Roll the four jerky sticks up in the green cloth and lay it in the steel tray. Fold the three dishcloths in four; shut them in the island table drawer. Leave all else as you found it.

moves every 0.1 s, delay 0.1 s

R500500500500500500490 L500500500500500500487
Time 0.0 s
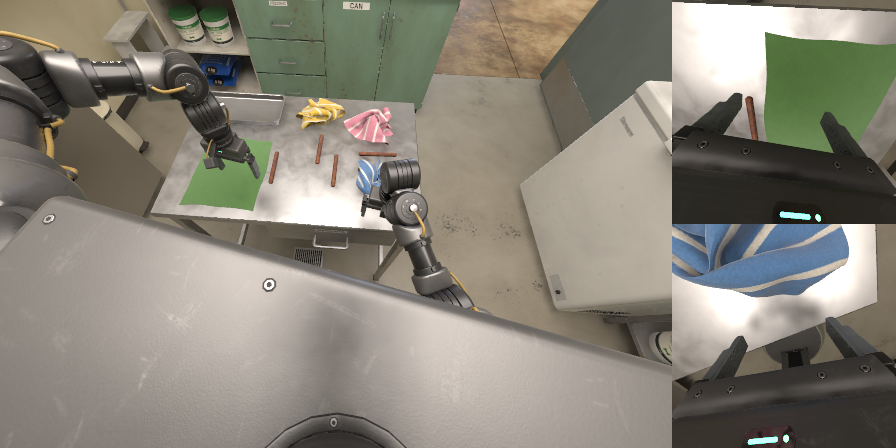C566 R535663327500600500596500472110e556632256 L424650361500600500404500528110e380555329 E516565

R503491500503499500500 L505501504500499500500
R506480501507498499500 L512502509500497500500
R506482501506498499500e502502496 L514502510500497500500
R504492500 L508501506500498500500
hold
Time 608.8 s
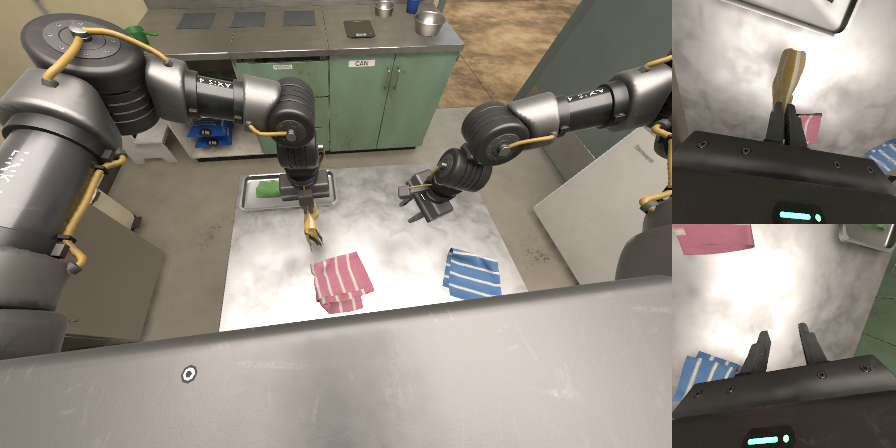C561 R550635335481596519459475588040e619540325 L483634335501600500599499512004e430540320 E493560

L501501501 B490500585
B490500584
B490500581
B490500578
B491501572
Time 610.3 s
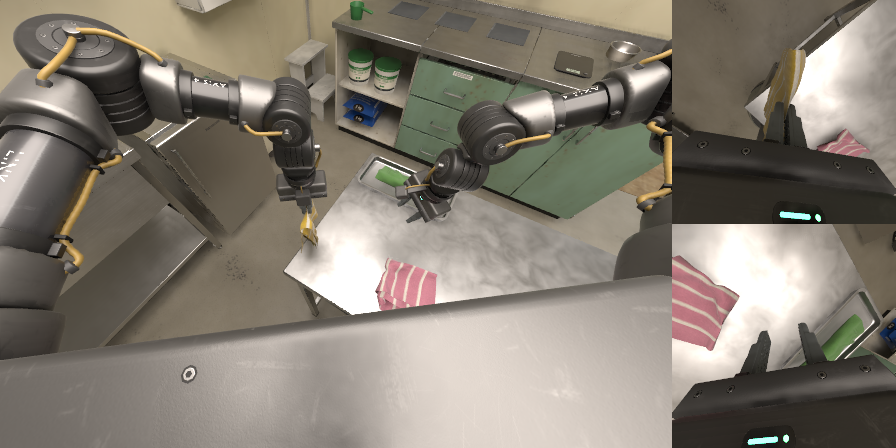C561 R547636334481596519459475588040e617539320 L480634334500600500599500511004e428540321 E493560

B467501504
B458500513
R512502497 B450499515
B443499513
B437498511
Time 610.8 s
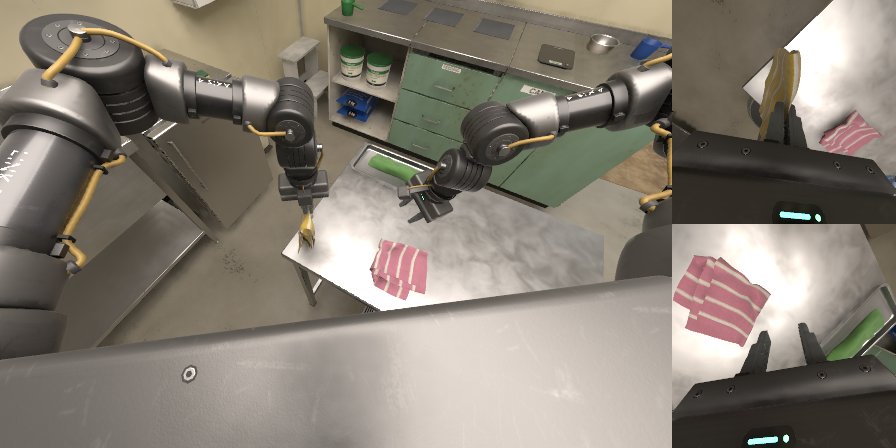C561 R545636334480596519460475588040e610539319 L478634334499600500599501511004e422540318 E493560

B437498511
B437498509
B439498507
B444497506
B450497504
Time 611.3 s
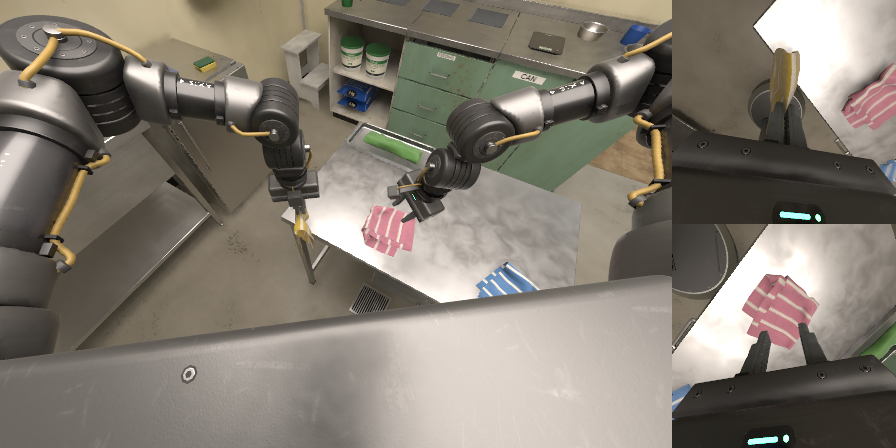C561 R546634334483597519458475587040e616538322 L478634335502600500599498512004e427540319 E493560

B460498499
B472498497
B483498498
B493498498
B498498491
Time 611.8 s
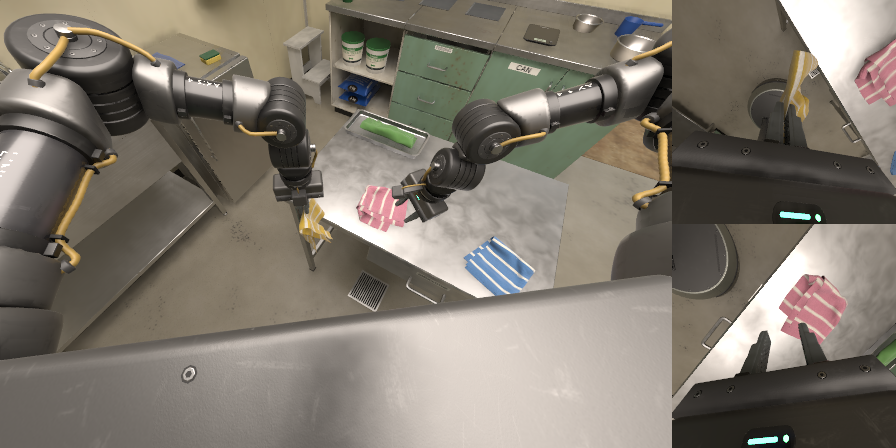C561 R545635334481596519459474588040e611539324 L477634335500600500599500512004e423540322 E493560

B498498479
R507502500 L507499500 B495498465
L507498498 B492498454
B490498444
R498498497 B489498436
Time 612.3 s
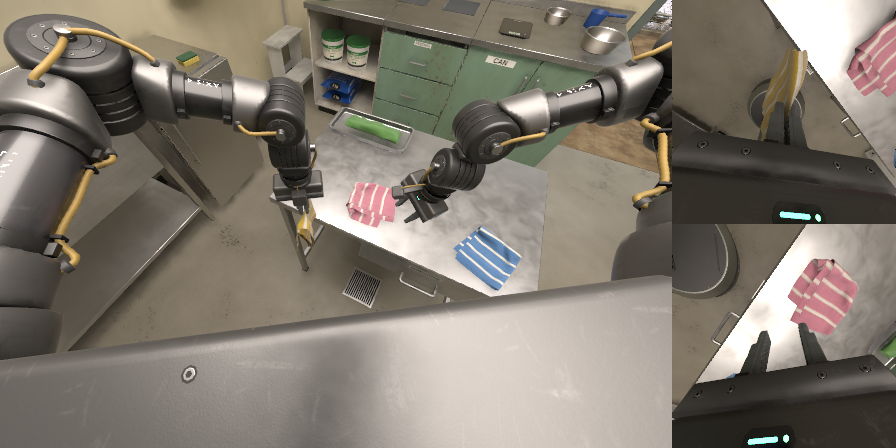C561 R545636334481596519459475588040e613539320 L477634334500600500599500512004e425540322 E493560

L498500499 B488499429
B488499423
R503500500 B487499419
B487499419
B486499419
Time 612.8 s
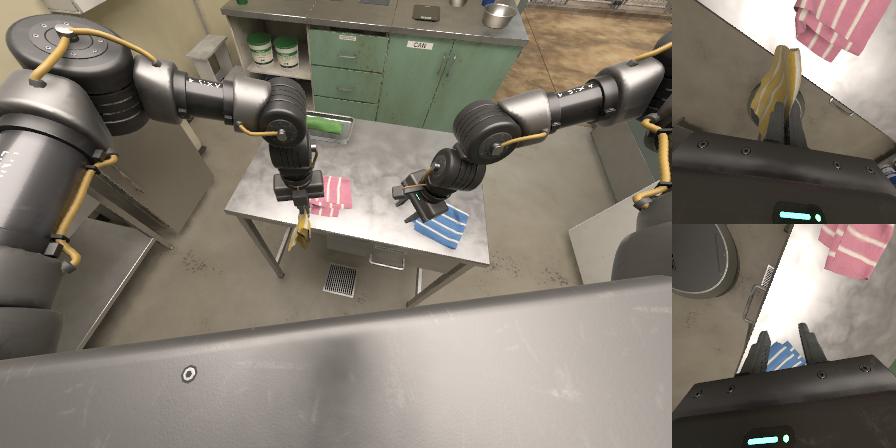C561 R545636334481596519459475588040e615539318 L478634334500600500599500512004e427540323 E493560

B487499422
B488499428
R498500501 B490499436
B491499446
B492499458
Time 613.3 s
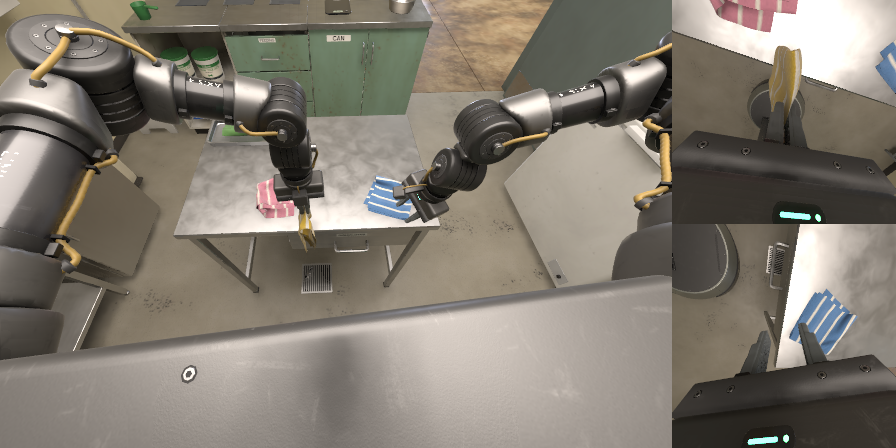C561 R545635334481596519459475588040e614539321 L478634334500600500599500512004e426540323 E493560

L498500500 B494498471
B497498485
R497500500 L497500500
hold
hold
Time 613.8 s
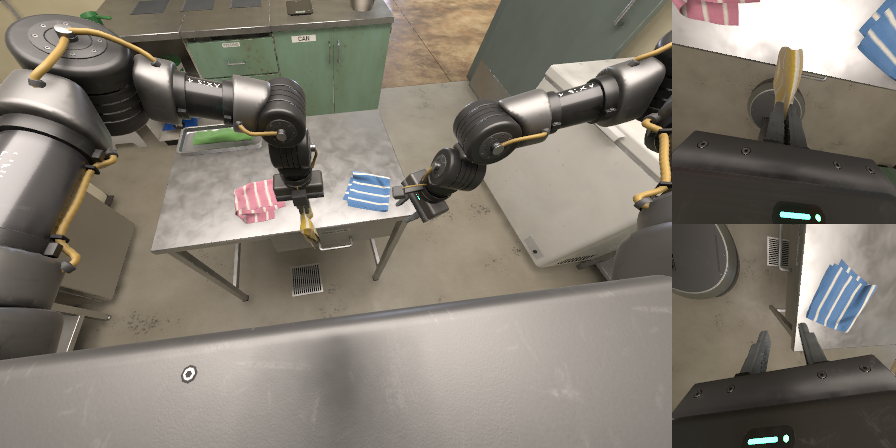C561 R545635334481596519459475588040e612539324 L477634335500600500599500512004e423540322 E493560

hold
hold
hold
hold
hold
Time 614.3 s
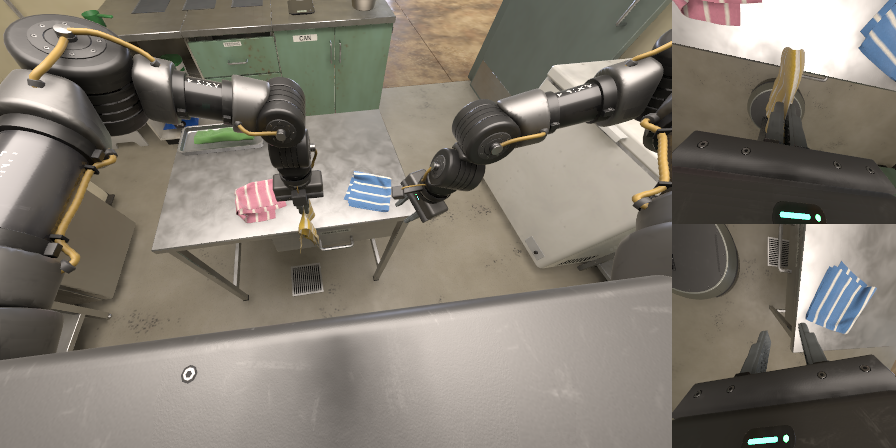C561 R545636334481596519459475588040e612539324 L477634335500600500599500512004e423540322 E493560

B500500500
hold
hold
hold
hold
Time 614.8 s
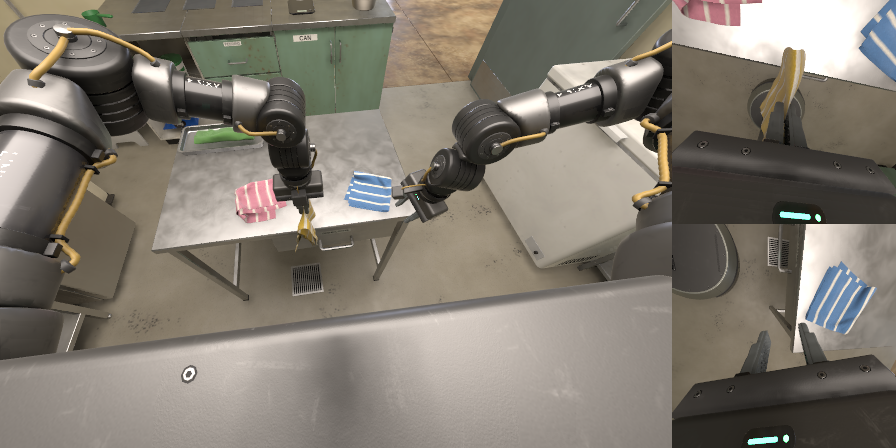C561 R545636334481596519459475588040e612539323 L478634334500600500599500512004e424540322 E493560

hold
hold
hold
hold
hold
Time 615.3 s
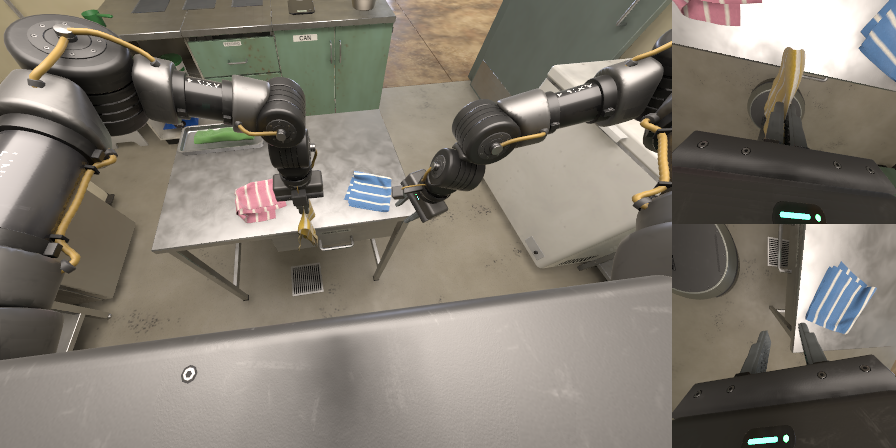C561 R545636334481596519459475588040e612539323 L478634334500600500599500512004e424540322 E493560

hold
hold
hold
hold
hold
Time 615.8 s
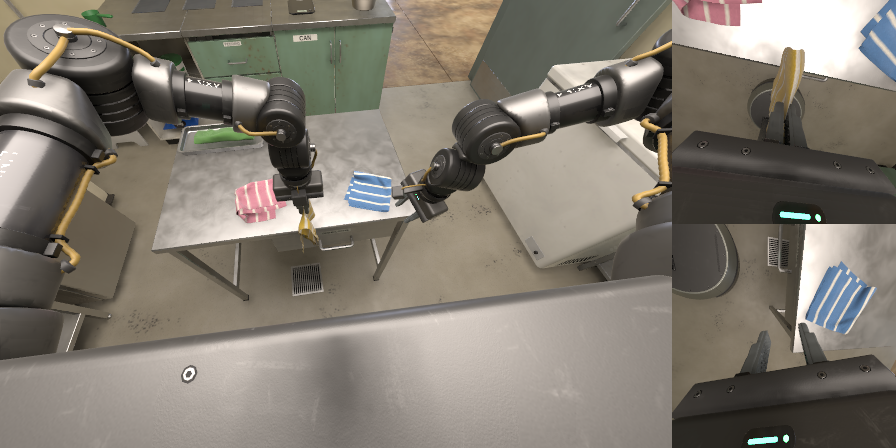C561 R545636334481596519459475588040e612539323 L478634334500600500599500512004e424540322 E493560

hold
hold
hold
hold
R492512489504502503500 L488500490
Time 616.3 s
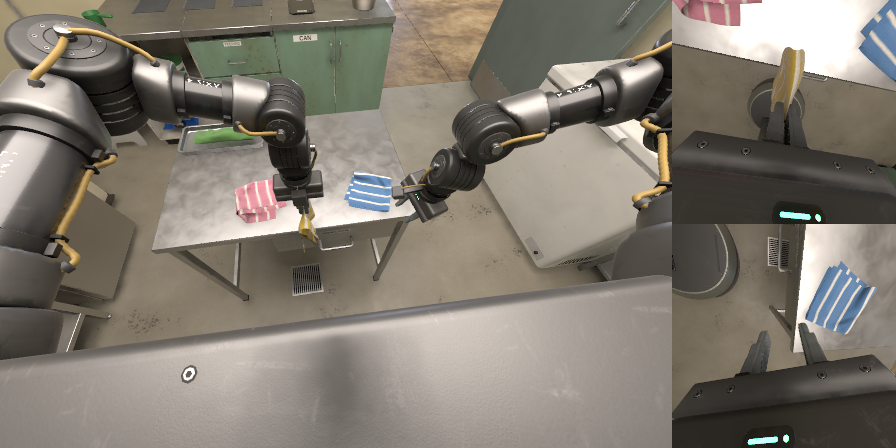C561 R545636334481596519459475588040e612539323 L478634334500600500599500512004e424540322 E493560

R484525479508504505500 L476500481
R480531475509505506500 L470500477
R478530480510504507500 L470500477
R478531484510504507500 L472501478
R479532487510505507500 L474501478
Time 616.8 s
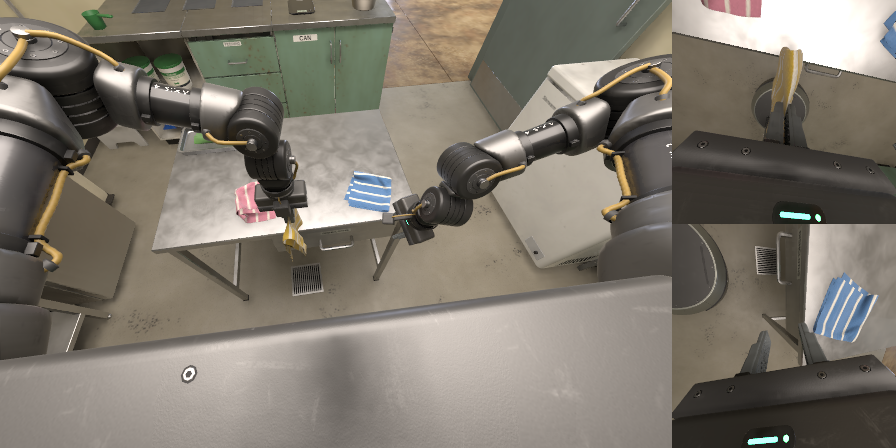C561 R537648325474591533467460586040e608559325 L466634325500600500599500512004e410540319 E493560

R479531490509505507500e508562482 L476501479
R479529493509504507500e520566466 L477501481
R481526496509504506500e525566456 L479501484
R485522498508503505500e522565449 L483501486
R487520500507503505497e513563447 L485501487
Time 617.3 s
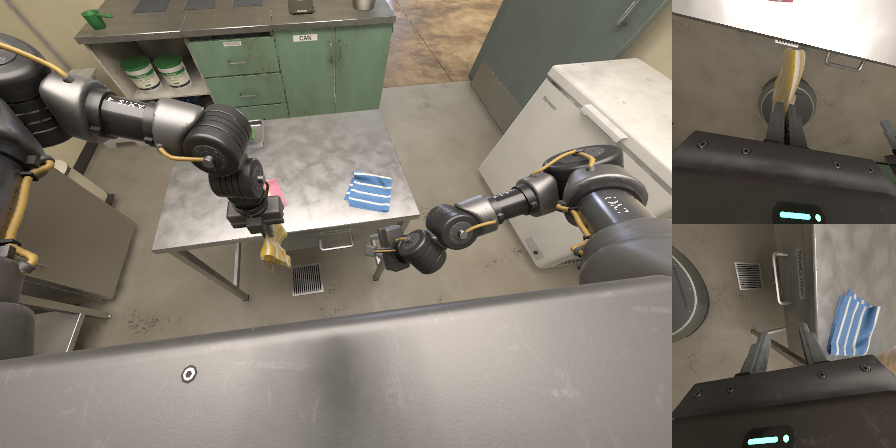C561 R526663321468582548479444580040e613591310 L454635316500600500599500512004e398541315 E493560

R486521502508503506500e499562448 L484501486
R484525503509504506500e485559452 L481501486
R482529504509504505500e476547467 L479502484
R479531507 L479502484
R476533512 L480503484
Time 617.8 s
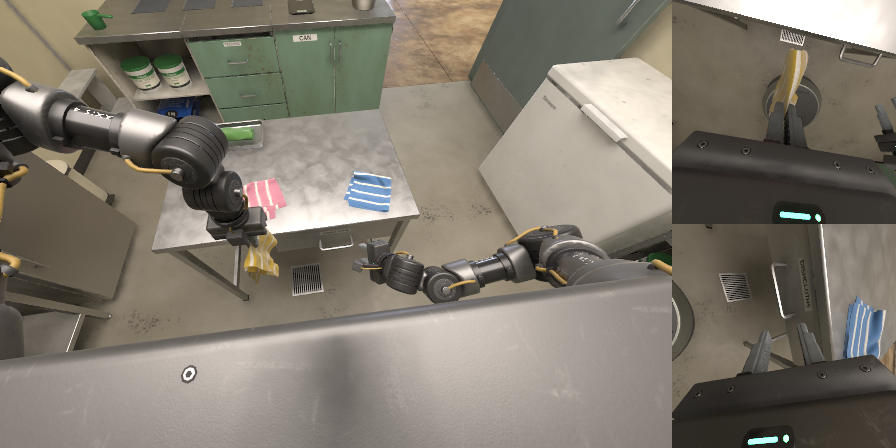C561 R518676321465573559488434575037e606616292 L445635309500600500599500512004e389541311 E493560

R476534518 L481504485
R475535522 L481505486
R475534526 L482505486e484501490
R480527521 L486503489e488500492
R490513511 L493501494
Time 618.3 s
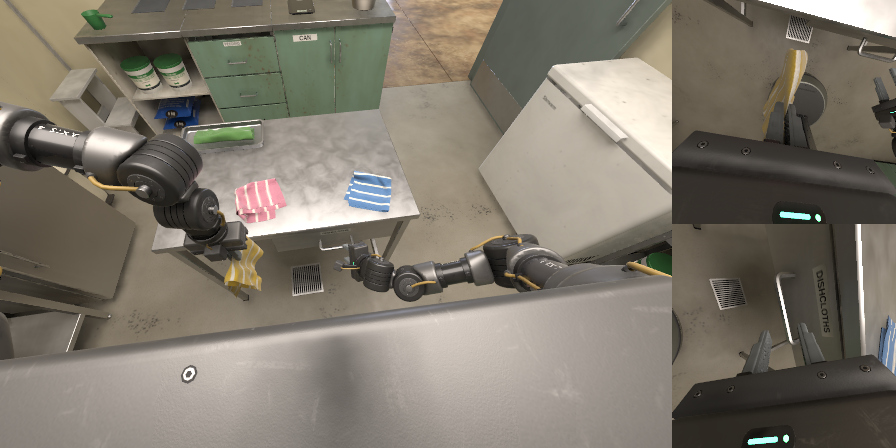C561 R505694331465572560489433573037e592622294 L435638301500600500599500512004e380543306 E493560

hold
R501499501
hold
hold
hold
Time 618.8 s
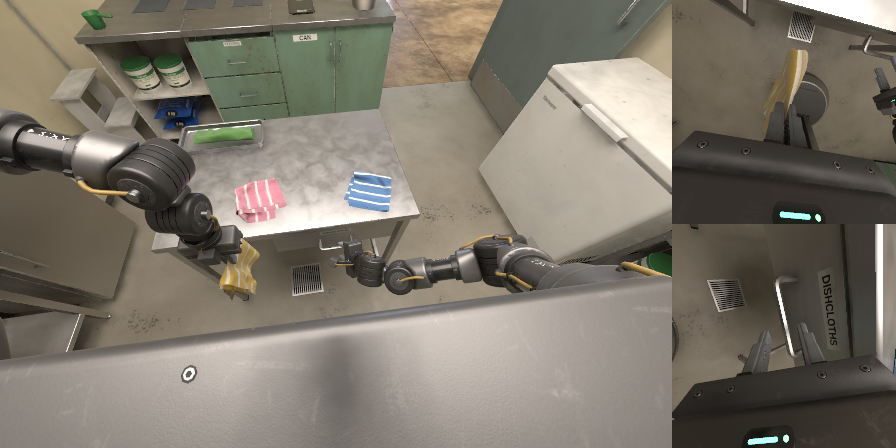C561 R504696333465572560489433574037e591622294 L434637300500600500599500512004e380543306 E493560

R499499500
L499499499
R500499500
hold
L500500500
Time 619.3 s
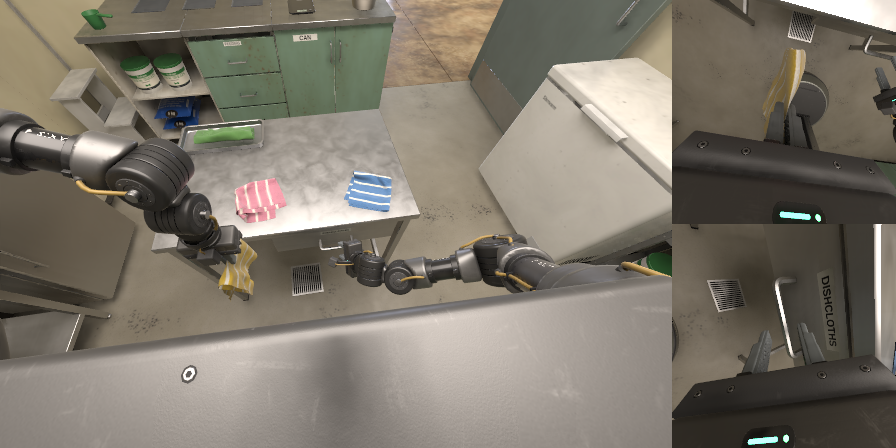C561 R504695333465572560489433574037e591622294 L434637300500600500599500512004e379542305 E493560

hold
hold
hold
hold
hold
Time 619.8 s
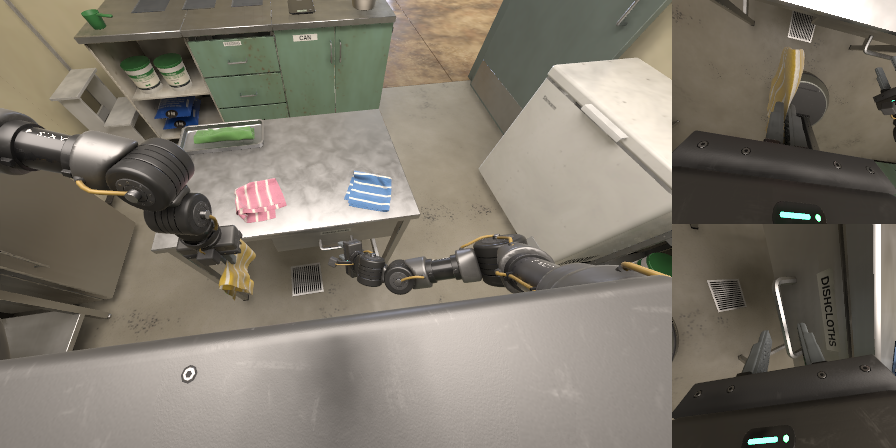C561 R504695333465572560489433574037e591622294 L434637300500600500599500512004e379542305 E493560

hold
hold
hold
hold
hold
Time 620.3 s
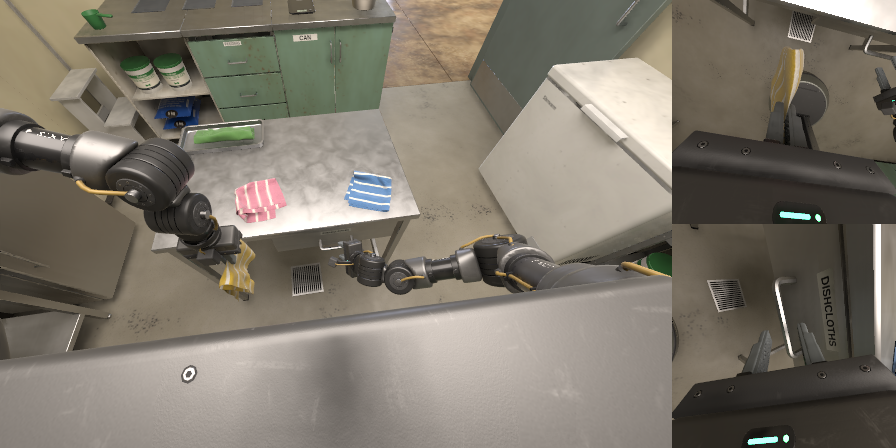C561 R504695333465572560489433574037e591622294 L434637300500600500599500512004e380542305 E493560

hold
hold
hold
hold
hold
